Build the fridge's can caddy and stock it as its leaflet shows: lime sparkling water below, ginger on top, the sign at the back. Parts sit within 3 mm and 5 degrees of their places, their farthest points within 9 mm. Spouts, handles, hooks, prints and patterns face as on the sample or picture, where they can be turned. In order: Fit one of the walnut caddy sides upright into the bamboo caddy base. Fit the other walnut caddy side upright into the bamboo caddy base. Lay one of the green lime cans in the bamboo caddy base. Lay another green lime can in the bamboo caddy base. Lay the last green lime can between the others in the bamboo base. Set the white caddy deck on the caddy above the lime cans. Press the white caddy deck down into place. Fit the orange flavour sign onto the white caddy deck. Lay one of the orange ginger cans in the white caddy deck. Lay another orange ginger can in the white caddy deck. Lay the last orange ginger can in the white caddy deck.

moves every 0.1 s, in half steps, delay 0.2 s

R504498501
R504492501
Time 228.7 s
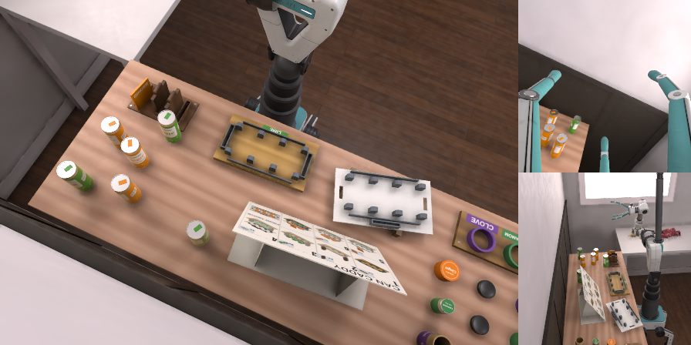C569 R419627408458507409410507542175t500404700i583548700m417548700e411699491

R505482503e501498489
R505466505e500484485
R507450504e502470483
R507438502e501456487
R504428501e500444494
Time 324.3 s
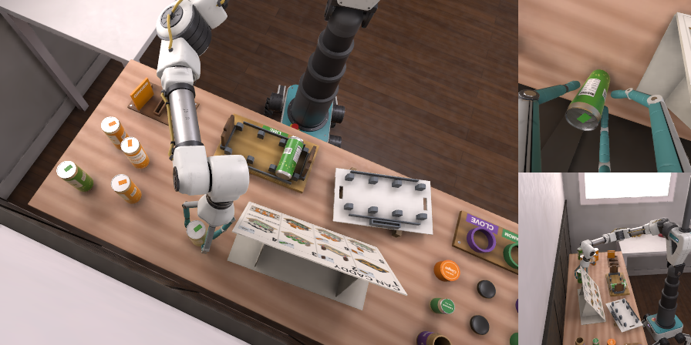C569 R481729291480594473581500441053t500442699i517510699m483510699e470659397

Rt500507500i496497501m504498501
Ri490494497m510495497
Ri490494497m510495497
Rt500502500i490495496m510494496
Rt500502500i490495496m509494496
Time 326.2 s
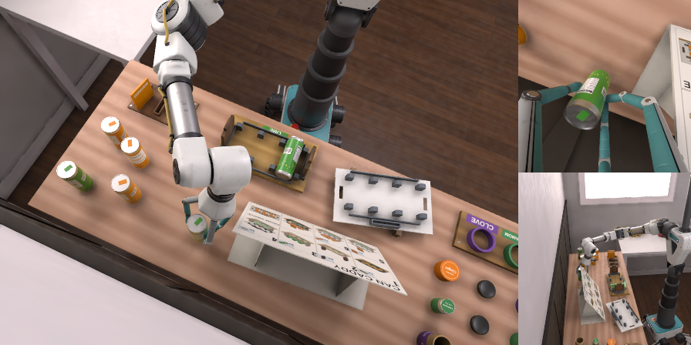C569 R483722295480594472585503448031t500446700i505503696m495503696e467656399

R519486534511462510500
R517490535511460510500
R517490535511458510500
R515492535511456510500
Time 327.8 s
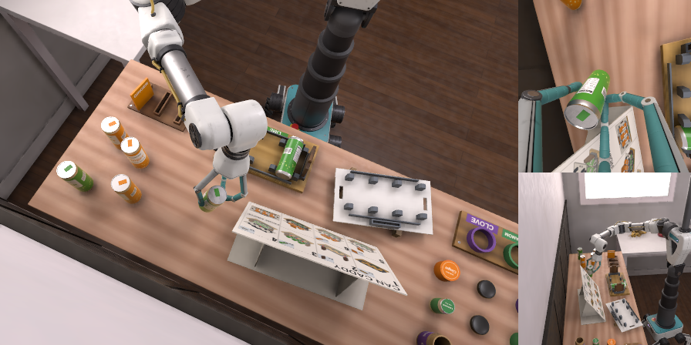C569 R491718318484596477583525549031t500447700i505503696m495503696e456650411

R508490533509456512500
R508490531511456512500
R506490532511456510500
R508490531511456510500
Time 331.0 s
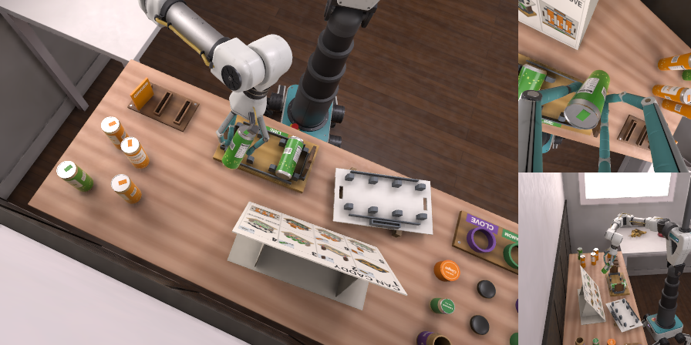C569 R496708352475595483409483537031t500446700i505503696m495503696e447636421

R518504529506470507500
R517516525505478505500
R513522517503486503500
R507520511502494501500
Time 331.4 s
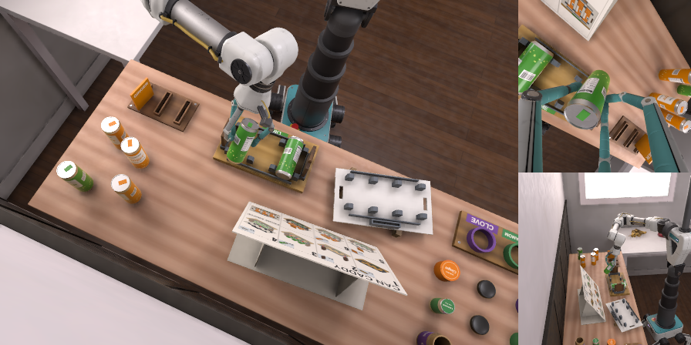C569 R499709356474595482404478520031t500446700i505503696m495503696e446636422

hold
hold
hold
R503508505497504497500
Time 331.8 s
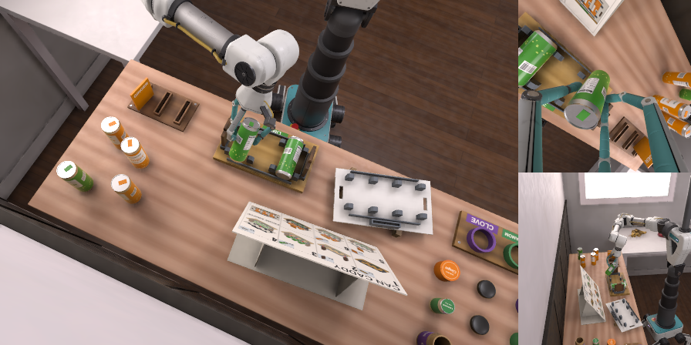C569 R499712357474595482404477517031t500446700i505503696m495503696e447637422

R502522508497508495500
R501534512496508493500
R501538514499506494500
R504538517500504498500
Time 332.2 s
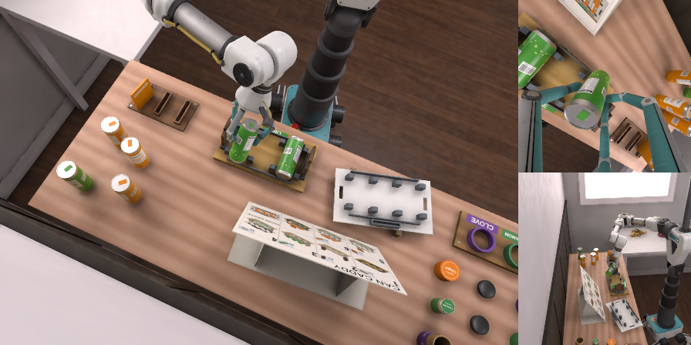C569 R499716358476595481404480521031t500446700i505503696m495503696e446639424

R507536519504504501500
R511530528513508501500
R516526537521514501500
R517524541524518498500
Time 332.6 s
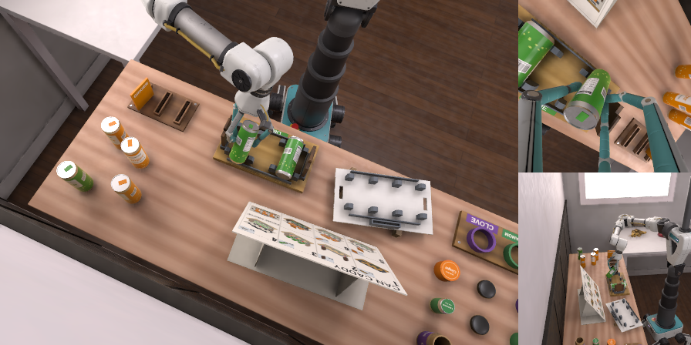C569 R500722361476596485405480523031t500446700i505503696m495503696e446642424

R514524540523518494500
R510522532519516493500
R505518521515512492500
R496506493e501496498
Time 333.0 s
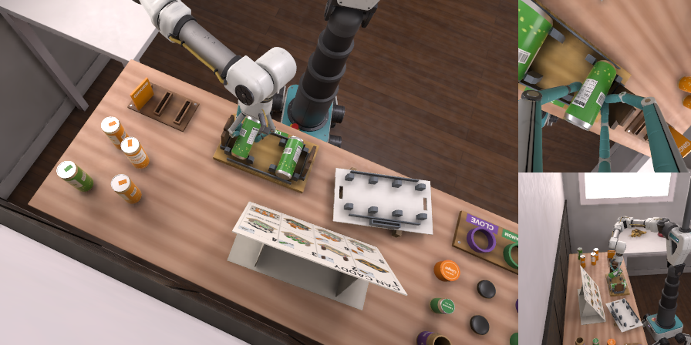C569 R502727369477597500407478529031t500446700i504503695m495503696e448645421

R488498468503504497500
R488502468503504497500
R491512482507508494500
R498522500508510492500
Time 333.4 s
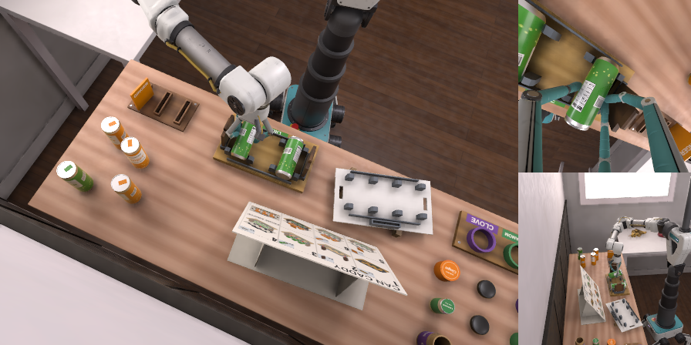C569 R500729366480598506408480532031t500446700i504503695m495503696e449644420

R502524508508510490500
R504518509
R504508509503504497500
hold
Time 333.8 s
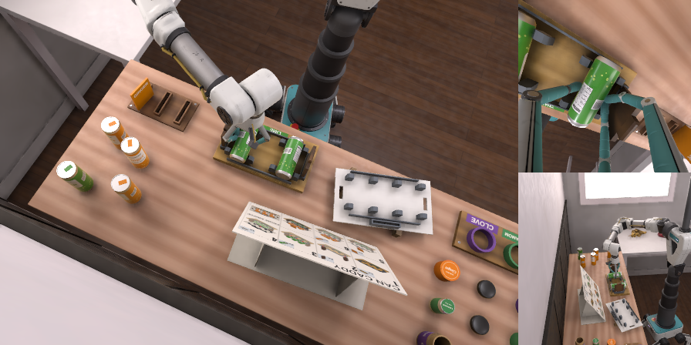C569 R500733367485598511408482536031t500446700i504503695m495503696e449646420

R503496505
hold
hold
Rt500494500i504502499m496502499
Rt500490500
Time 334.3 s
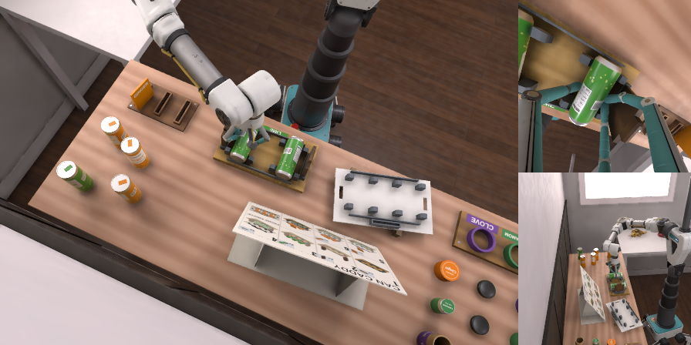C569 R501733367486598511409482536031t500446700i504503695m495503696e449646420

Rt500488500i504502499m496502499
Rt500496499i507504501m493504501
Rt500504499i509505503m492505503
Rt500506500i506503503m495503503
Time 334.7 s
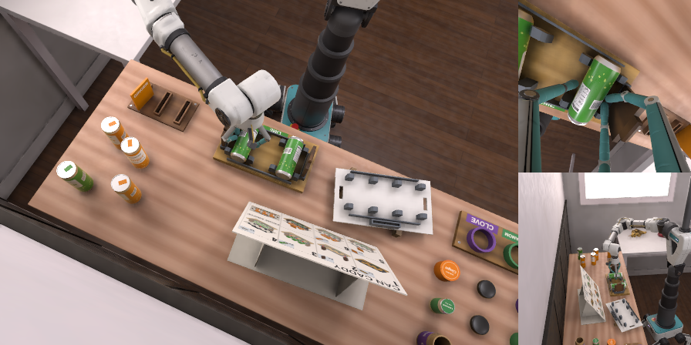C569 R501733367486598511409482536044t500435700i508505694m491505695e449646421

Rt500504500m497502502
Rt500502500i502502502m499501501
Ri501502502
Ri501502502
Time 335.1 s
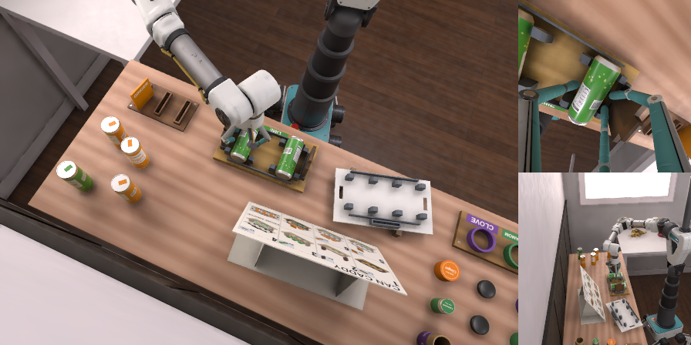C569 R501733367486598511409482536052t500441699i516509699m483510699e449646421

Ri502503502
Ri502503501
Ri502504500
hold
R502488501i502503499
R504478499
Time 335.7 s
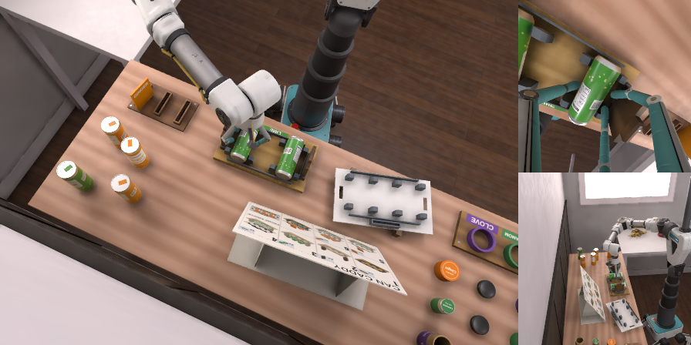C569 R501733367485598511409482536053t500441699i517510699m483510699e449646420

R504466499i501502499
R504458501i499500500
R503446503500502500500i498498500
R503436503500504498500
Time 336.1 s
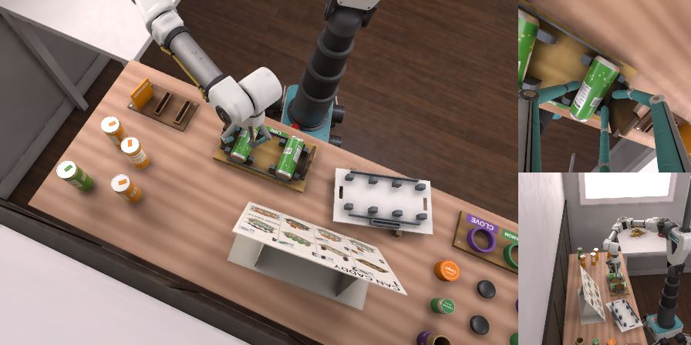C569 R501728367485598511409482536054t500441699i518512698m483510699e449645420

R499424502498514499500i499499501
R495420503496526499500
R482428502495536497500i500500501m499500501
R471444501495542497500
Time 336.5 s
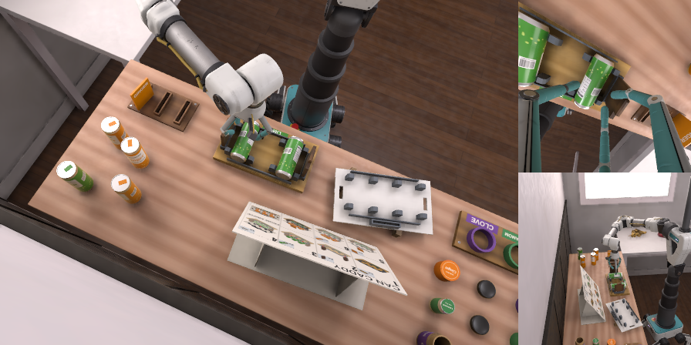C569 R500715367488599511412484546053t500441699i517510699m483510699e447641422

R462462497493544498500
R460474496493546498500
R460484496493546496500
R460488496493546496500
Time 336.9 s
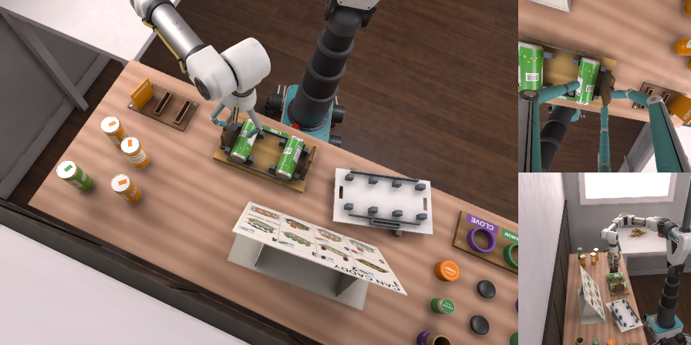C569 R495709367492599510425487565053t500441699i517510700m482510700e444638428

R460492496493544498500
R459494494493544498500
R461496493493544498500
R461496493491546498500
